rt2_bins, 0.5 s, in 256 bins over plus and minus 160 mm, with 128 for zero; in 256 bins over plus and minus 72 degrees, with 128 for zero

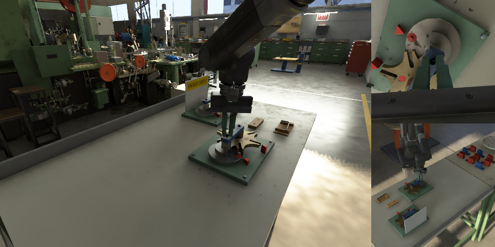R 569 -31 102, 0 0 -100, 55 84 0, 9. Base. Camera 171 309 376, 81 -40 -43, -45 -89 -1

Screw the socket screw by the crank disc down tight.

0 128 128 128 128 128 22 254 128 128 128
